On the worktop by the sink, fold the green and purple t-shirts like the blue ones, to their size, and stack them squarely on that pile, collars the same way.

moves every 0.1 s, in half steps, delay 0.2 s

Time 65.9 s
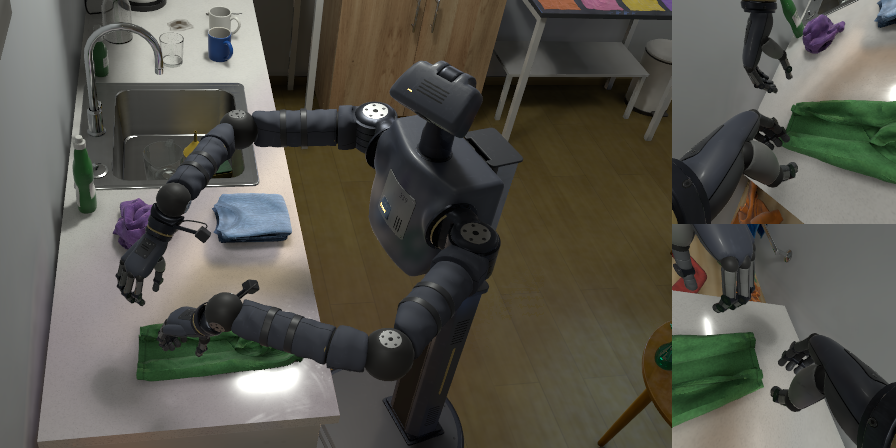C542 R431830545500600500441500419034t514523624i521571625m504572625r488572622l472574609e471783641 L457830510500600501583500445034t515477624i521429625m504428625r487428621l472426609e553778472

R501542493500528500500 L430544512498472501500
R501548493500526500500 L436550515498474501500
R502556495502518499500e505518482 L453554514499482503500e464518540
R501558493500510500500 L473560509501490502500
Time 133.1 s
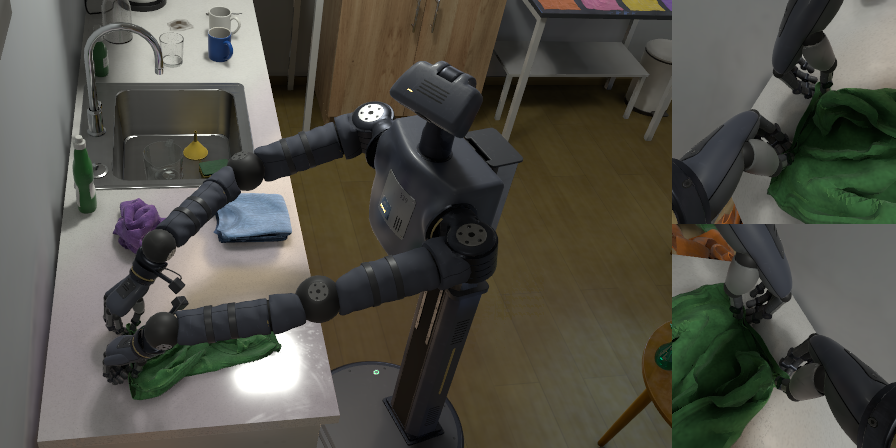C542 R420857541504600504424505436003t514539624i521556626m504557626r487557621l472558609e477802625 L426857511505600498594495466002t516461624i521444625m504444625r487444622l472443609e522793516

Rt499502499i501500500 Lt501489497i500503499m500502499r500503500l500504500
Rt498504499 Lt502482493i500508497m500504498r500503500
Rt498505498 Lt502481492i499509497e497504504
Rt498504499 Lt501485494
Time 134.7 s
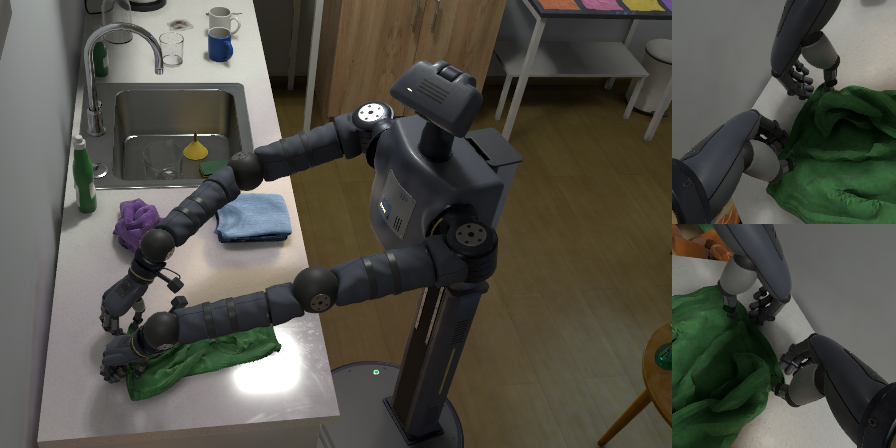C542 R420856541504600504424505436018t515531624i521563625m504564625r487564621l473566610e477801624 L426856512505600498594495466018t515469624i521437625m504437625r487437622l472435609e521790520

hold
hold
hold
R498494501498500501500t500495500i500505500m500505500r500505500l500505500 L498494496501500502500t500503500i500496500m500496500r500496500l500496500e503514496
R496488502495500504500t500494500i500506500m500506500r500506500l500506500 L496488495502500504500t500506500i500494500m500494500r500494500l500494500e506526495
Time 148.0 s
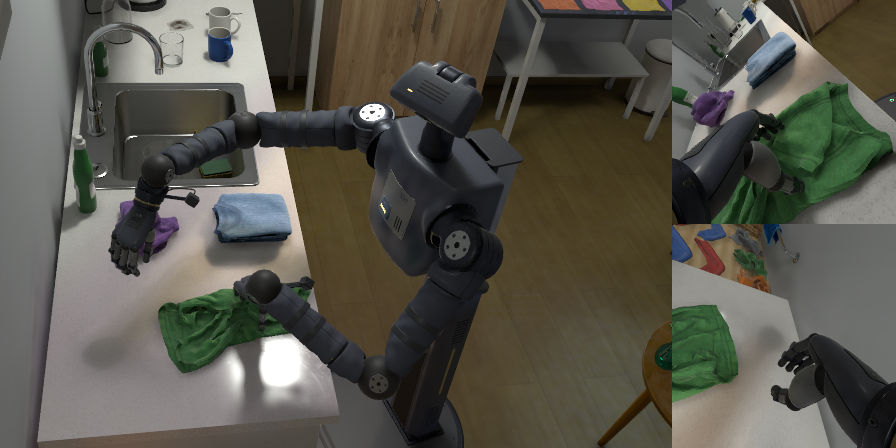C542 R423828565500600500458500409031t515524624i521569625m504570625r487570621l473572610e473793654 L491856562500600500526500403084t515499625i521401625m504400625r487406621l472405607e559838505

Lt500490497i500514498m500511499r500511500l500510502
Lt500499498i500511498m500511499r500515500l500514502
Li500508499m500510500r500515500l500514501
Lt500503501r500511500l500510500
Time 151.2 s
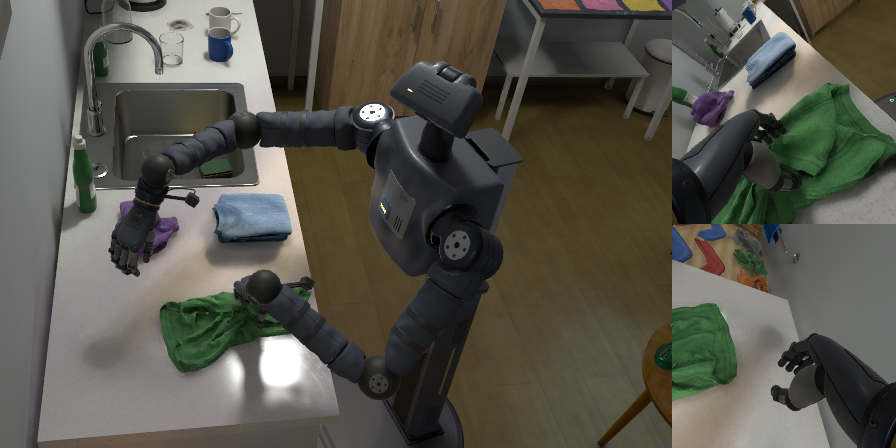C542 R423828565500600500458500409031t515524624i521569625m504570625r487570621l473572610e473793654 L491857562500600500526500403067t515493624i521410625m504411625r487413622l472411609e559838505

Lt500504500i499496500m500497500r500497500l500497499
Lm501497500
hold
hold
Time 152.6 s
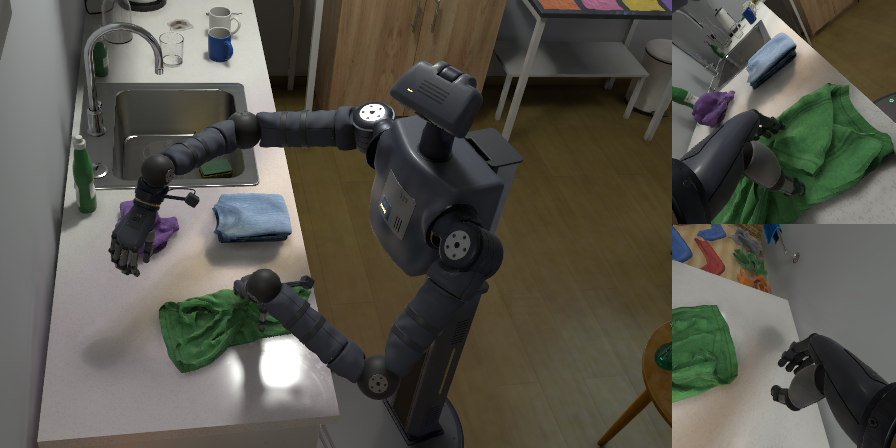C542 R423828565500600500458500409031t515524624i521569625m504570625r487570621l473572610e473793654 L491856562501600500526500403090t515505624i521401626m504400626r488402622l472402606e558838505

L500452500t500503499i500494498m500498500r500495500l500496498
L500452500
L500460500
L500478500
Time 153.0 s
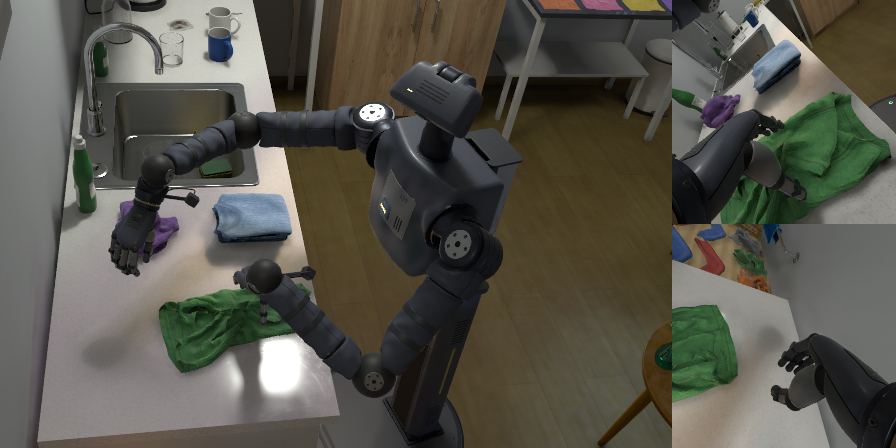C542 R423828565500600500458500409031t515524624i521569625m504570625r487570621l473572610e473793654 L491848562500600500526500403096t515510624i521398626m504396625r488396622l472398603e555835504

hold
L500500500
hold
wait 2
R502500499500498500500t500499500i500501500l500501500 L497494488500496500500t500498501i501500500m500502500r500502500l500501501
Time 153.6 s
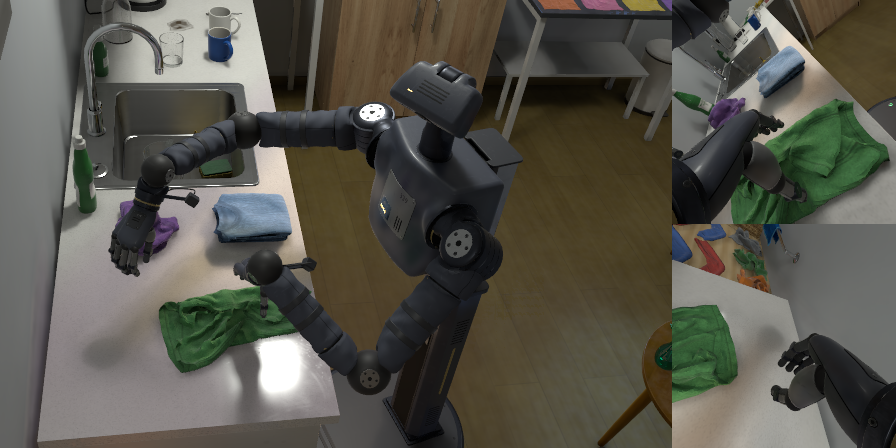C542 R423828565500600500458500409031t515524624i521569625m504570625r487570621l473572610e473793654 L491842562501600500526500403096t515512623i521396625m504394625r488393622l472396602e553833504

R506500499500496500500m500501500r500501500 L490486474500490500500t500495502i500504501m500504500r500504500l500503502
R512500497500494500500 L481480456500484500500i500503500m500501500r500505500l500504502
R515502495500492500500t501498500i500502500m500502500r500502500l500502500 L475476443500480500500t500488502i500501500m500501500r500505500l500503502
R520504495500488500500 L469474433501476502500t500497500i500497499m500504500r500502500
R526504494500486500500t500497500i500503500m500503500r500503500l500503500 L462476427501472502500t500494499i500502498m500510500r500508500l500504502
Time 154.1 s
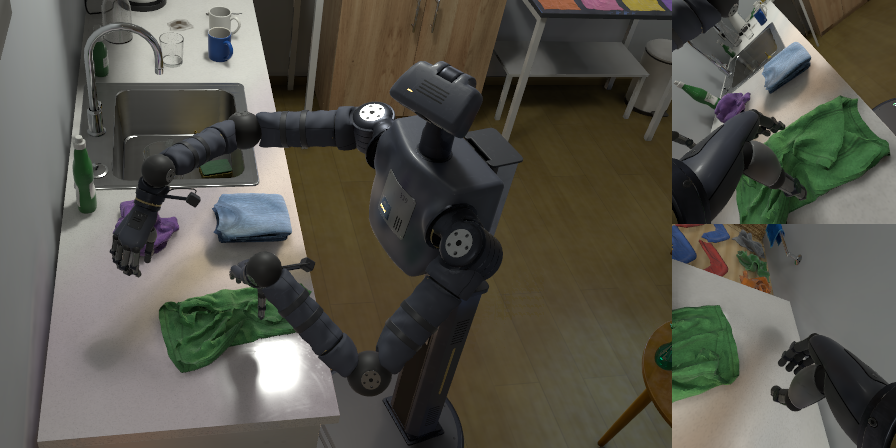C542 R424828565500600500460500408032t514524624i521570625m504570625r487571621l473573610e473793655 L490840558501600500531500405095t515509624i521401626m504397625r488396622l472398604e553831502

R530506492500484500500 L460482426498470501500t500497499i500504498m500512500r500510500l500507503
R532508493500482500500t500496500i500503500m500503500r500503500l500503500 L457486430498470501500t500494499i500506498m500512500r500511500l501508503
R536508491500482500500t500497500 L454492433500470500500t500495500i500509499m500505500r500505500l501508503
R536508491500482500500t500496500i500504500m501504500r500503500l500504500 L452496439500470500500t500491500i500508500m500508500r500507500l500510502
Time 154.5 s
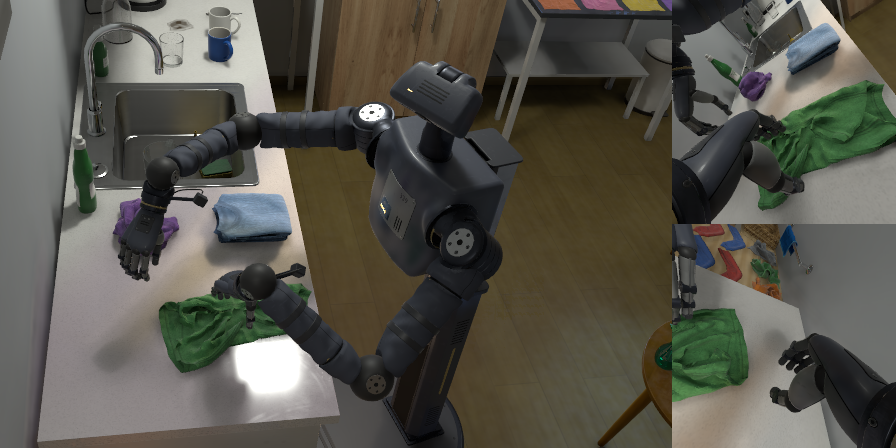C542 R429829564500600500468500405037t515521624i521573625m503573625r487574622l473575610e473795655 L482835543500600501548501412082t515501624i521405627m504404625r488404622l472402606e553827496

R539512490500482500500r500503500 L451504441498468501500t500494500i500506500m500505500r500505500l500507501
R544516490500482500500t500496500i500504500m500504500r500504500l500504500 L451510446498470501500t500491500i500506500m500508500r500508500l500504500
R544518490502482499500 L456516455500474500500t500495500i500505500l500503499
R538516491502484499500t500497500m500502500r500502500l500502500 L460518464501478502500t500496500i500505500m500505500r500505500l500503500
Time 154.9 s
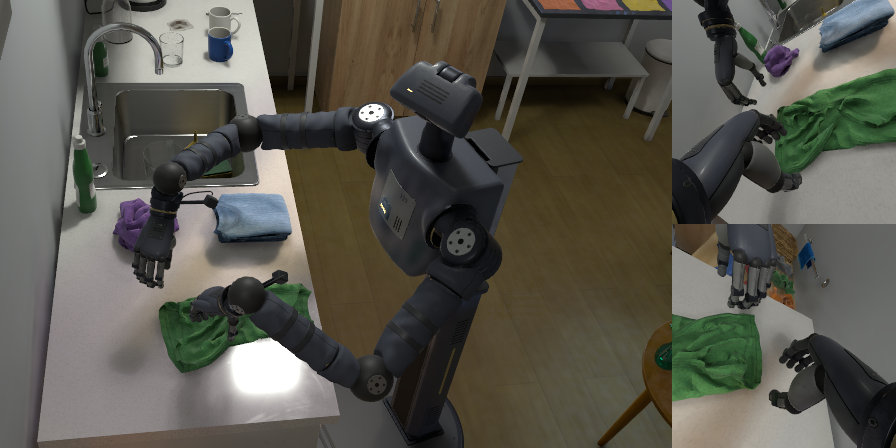C542 R437831561499600500483500401046t515517624i521577625m504577625r487577622l472580610e474797656 L471834528500600500569500428061t515492624i521416625m504416625r488415622l473416610e552824493

R530514492499488498500 L468516476499482503500t500496500i500505500m500505500r500505500l500504500
R522510496499492498500 L479512484498486501500t500496500i500504500l500504500
R513506498500496500500 L489506492t500496500i500503500m500503500l500503500
Lt501491499i500505500m500503500
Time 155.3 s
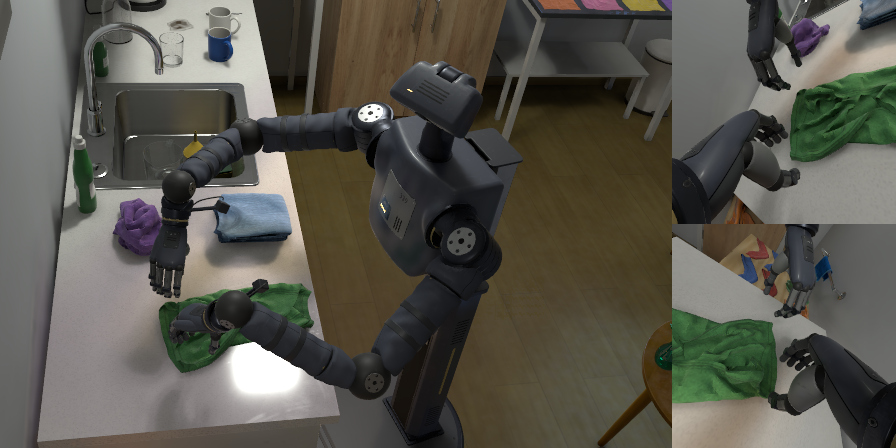C542 R446835559500600500495500400052t515514624i522580625m504580625r487580622l472582610e475799656 L462837520500600500580500440049t515486624i521422625m504422625r488422622l473420609e550823494

Lt500498500i500501500m500501500
Lt500492499i500505500m500502500
Rt500501500m500499500 Lt500502500i500499500m500500501r500501500l500501500
R502502499500498500500 L497504504500506500500m500499500
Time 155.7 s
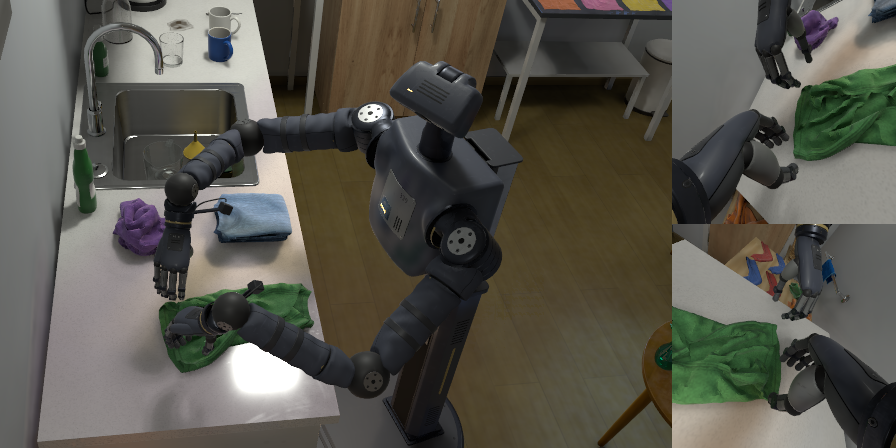C542 R447836559500600500497500400052t515513624i522580625m504580625r487580621l472583610e475800656 L461838518500600500582500443038t515479624i521427625m504426625r488424622l473423609e550823494

R502508499m499500500r500498500l500498500 L492510506500512500500t500502501i501500500m500501500r500503500l500502500
R501516497500498500500t501506500i499497500m500499500 L487516511500518500500
R500520496500498500500t500503500m500497500r500497500 L486522511500524500500t500498501i500503501m500503500r500503500l500503500
R502526495500496500500t501511499i500495500l500498500 L485528514500526500500t500492499i499504500
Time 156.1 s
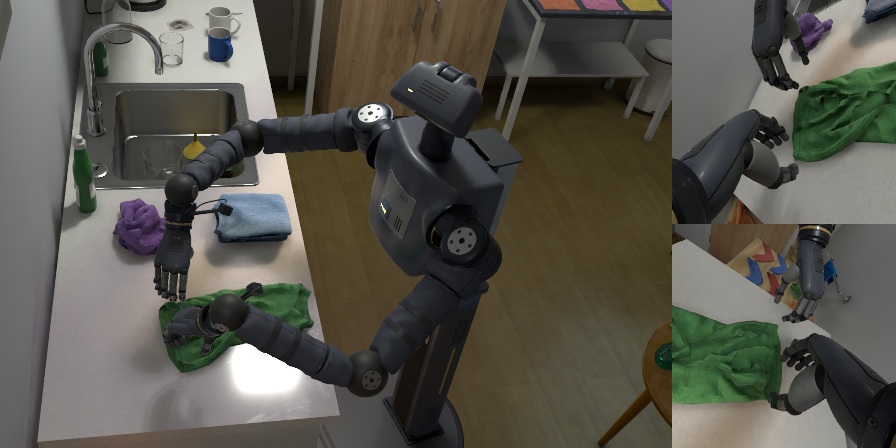C542 R447837559500600500498500400051t515514624i521580625m504580625r487579622l472581610e475800655 L460839519500600500579500438038t515480624i521427625m504426625r488426622l472424609e549822495

R503530496500496500500t499500500i500499500e504508498 L485530514500526500500t500498500i500501500m500502500r499502500l500502500
R504534498t500505500i500497500m500499500e504510498 L489532510500522500500
R503534496t500496500i500501500e504512498 L492534506500516500500i500499500r500501500
R503536496t500497500 L495536504500512500500
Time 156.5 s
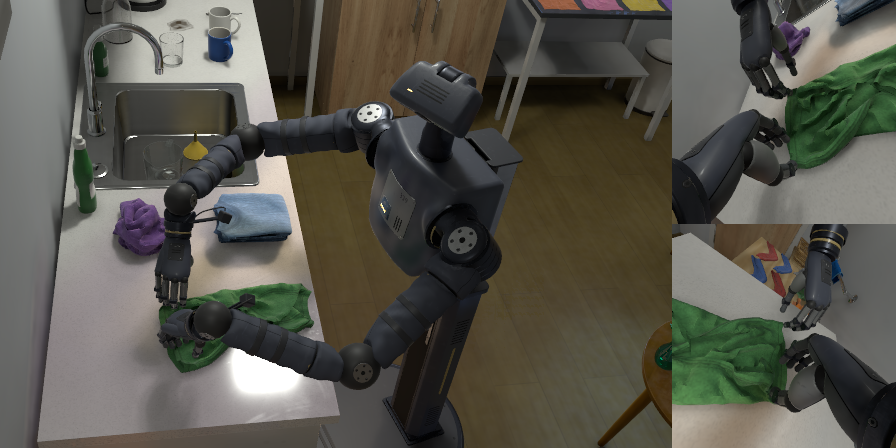C542 R448843558500600500500500400041t515521624i521576625m504577625r487577622l472579610e475802654 L456845522500600500565500424030t515475624i521430625m504429625r487428622l472427609e545820498

R502536499500498500500 L497532504501510502500
R503534501 L499530503500506500500
R502530499 L501526502500504500500
R500522500 L500520500
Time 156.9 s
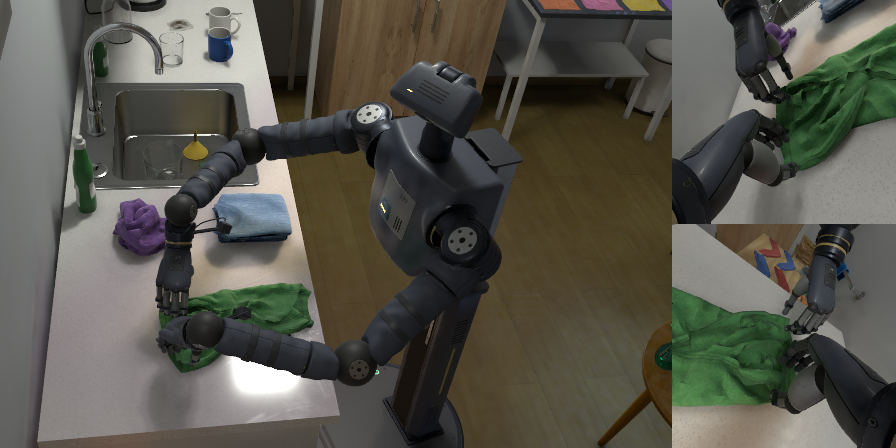C542 R448850557500600500501500400043t515518624i521576625m504576625r487577622l472579610e476805654 L455852523500600500559500419032t515477625i521429625m504429625r488429622l472427609e544821500

R500516500 L500514500
R500508500 L500506500
hold
hold
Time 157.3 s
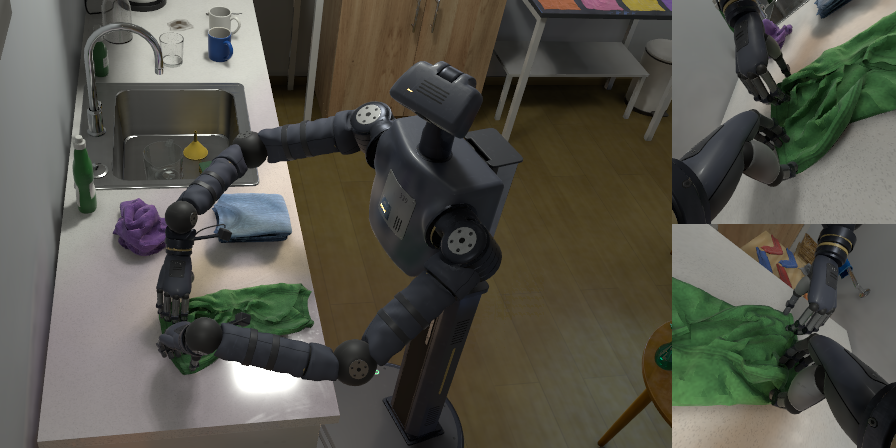C542 R448855557500600500501500400044t515518624i521576625m504576625r487577622l472579610e477807654 L455857523500600500558500418032t515477625i521429625m504429625r488429622l472427609e544822501

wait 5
L502500499
L502502499
L500506500
L500506500
L500506500
hold
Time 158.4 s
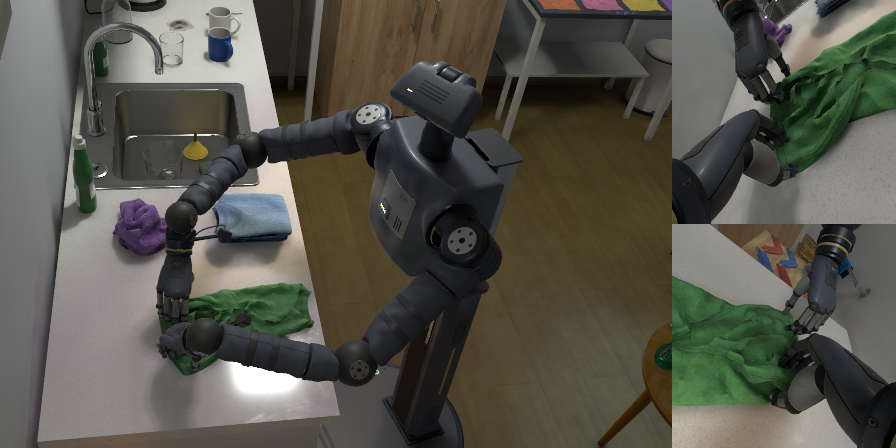C542 R448855557500600500501500400044t515518624i521576625m504576625r487577622l472579610e477807654 L455857523500600500558500418032t515477625i521429625m504429625r488429622l472427609e544822501

hold
L500506500
L500508500t500495499i500502500m500501500r500506500l500506500
Lt501486497i500506499m500503499
L499506503t502478494i500510497m500505498
Lt502480493i500511497m500506498r500502500l500503500
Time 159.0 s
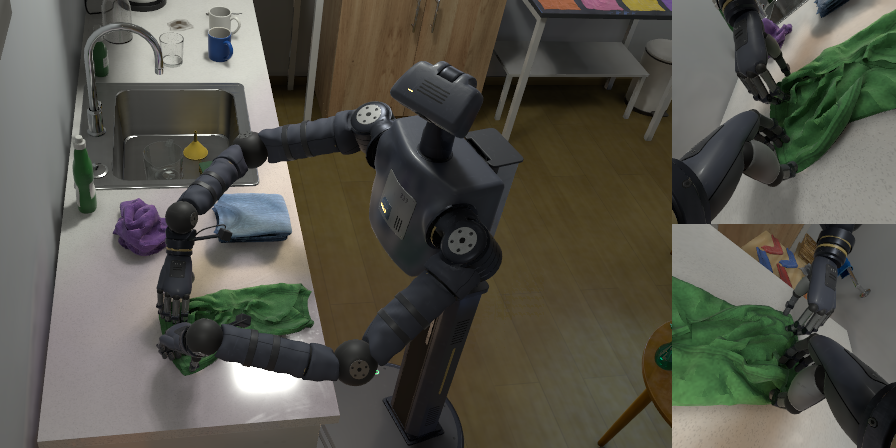C542 R448855558500600500501500400044t515518624i521576625m504576625r487577622l472579610e477807654 L455857523499600500558501418029t515475624i521431625m504430625r488432622l472430609e544822501

L498506501t501487496i500508498m500505499r500502500l500503500
Lm500504500r500503500
L501506502i500505499r500503500l500502500
L499506503t500495498i499506499m500503500r500503500l500503500
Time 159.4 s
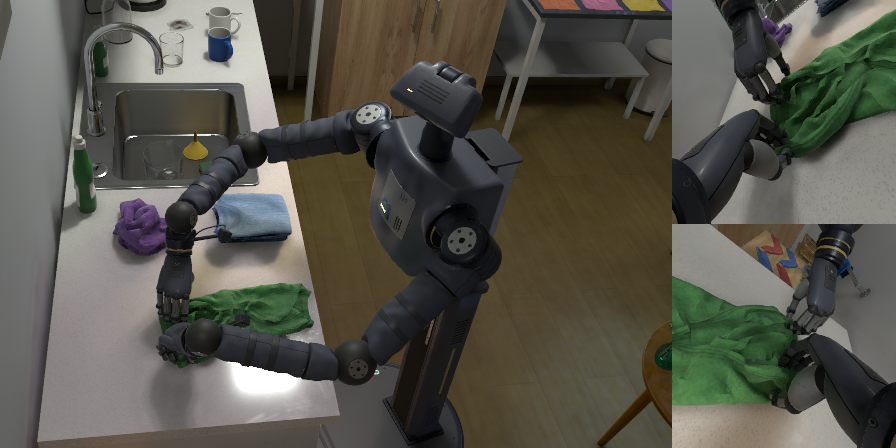C542 R448855557500600500501500400044t515518624i521576625m504576625r487577622l472579610e477808654 L455858524500600500558501418002t517455619i521440623m504437623r488436622l472435609e544822501

Lt500494498i499507499m500503500r500503500
L499506503t500493498m500503500l500503500
L497508504t500492497i500507498m500503500r500502500
Lt501491497i500508498m500503500r500502500l500502500
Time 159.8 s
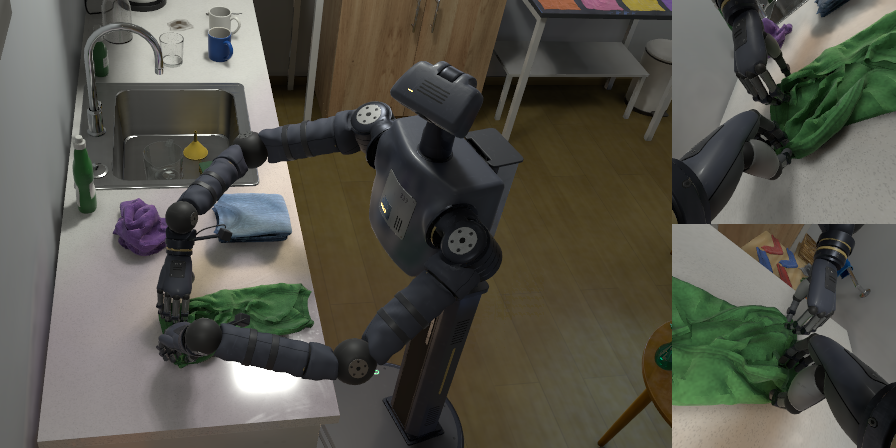C542 R448855557500600500501500400044t515518624i521576625m504576625r487577622l472579610e477807654 L455858524499600500558501418000t517456620i520441624m504440623r488440622l472438609e543822502

L499508503m500503500r500502500l500502500
L499506503t501490496m500503499r500502500
L497508504t501489496i500509497m500504499r500502500l500502500
hold
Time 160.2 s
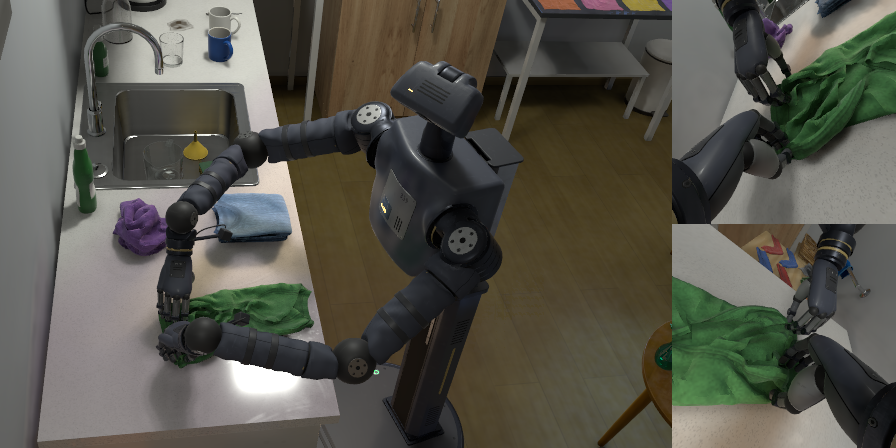C542 R448855557500600500501500400044t515518624i521576625m504576625r487577622l472579610e477807654 L454858524499600500558501418000t517456620i521442624m504442624r488442622l472440609e543822502

L499508503
Lt500488496i499510497r500501500l501501500
hold
L500506500t500488495m500504499r500501500l500501500
Li500511496r500502500l500502500
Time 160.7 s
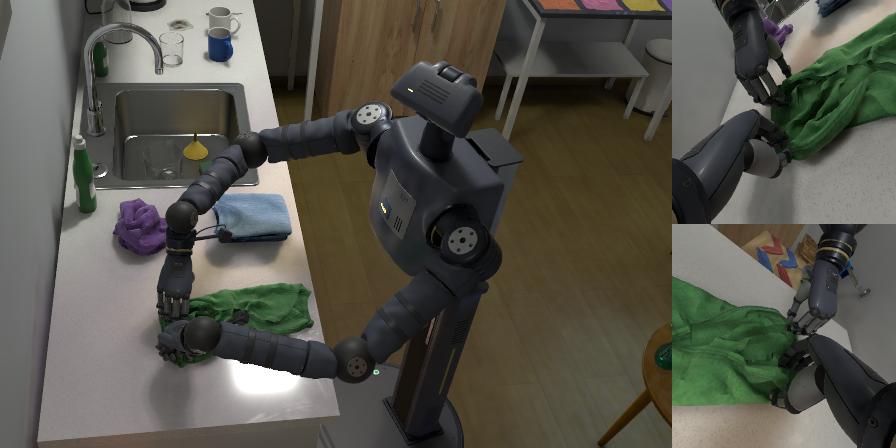C542 R448855557500600500501500400044t515518624i521576625m504576625r487577622l472579610e477808654 L454857525499600500558501418000t517456621i521441625m504443624r488444622l472442609e543822502

Lt501487494i500512496
Lm501504498
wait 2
Rt500501500r500494500l500494500
Rt501509499i500496500m500498500
Rt500502500i500499500m500499500
Rt501509499i500495500m500497500r500498500l500498500
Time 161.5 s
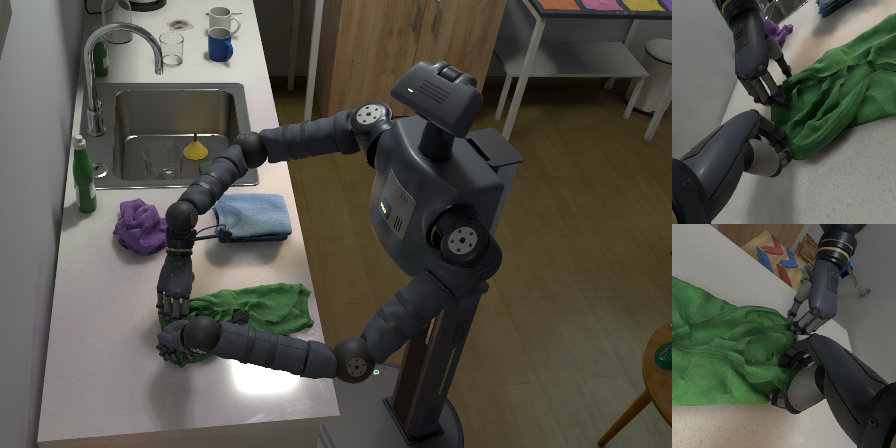C542 R448855557500600500501500400044t515518624i521576625m504576625r487576622l472578610e477807654 L454857525499600500558501418000t517456621i521441625m505443624r488446622l473444609e543822502

Rt501516497i500491499m500494499r500498500l500498500
Rt501519495i500489498m500493498r500498500
Rt501516496i500490498m500493499r500496500l500496500
Rt500507498m500495499r500495500l500495500
